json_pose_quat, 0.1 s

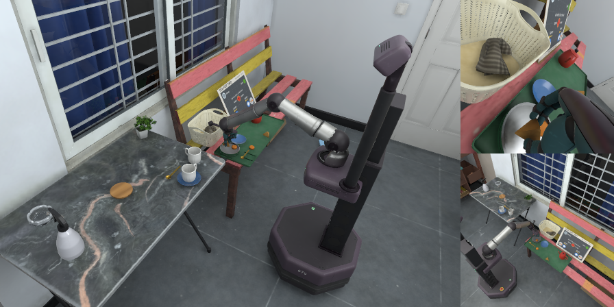R 703 -130 578, 0 0 -100, 16 -99 0, 28, tips 15 18 125, 24 63 126, 7 60 126, -10 42 58, -22 41 52. Base. Camera -6 1347 1771, 33 -71 -62, -88 -46 7
{"arm": {"position": [0.703, -0.130, 0.578], "rotation": [0.001, -0.997, -0.082, 0.001], "gripper": 0.028, "thumb": [0.015, 0.018, 0.125], "index": [0.024, 0.063, 0.126], "middle": [0.007, 0.060, 0.126], "ring": [-0.010, 0.042, 0.058], "little": [-0.022, 0.041, 0.052]}, "base": [0.000, 0.000, 0.000]}

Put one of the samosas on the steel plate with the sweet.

{"arm": {"position": [0.703, -0.131, 0.570], "gripper": 0.013, "thumb": [0.015, 0.027, 0.124], "index": [0.023, 0.059, 0.125], "middle": [0.006, 0.056, 0.124], "ring": [-0.010, 0.042, 0.057]}}
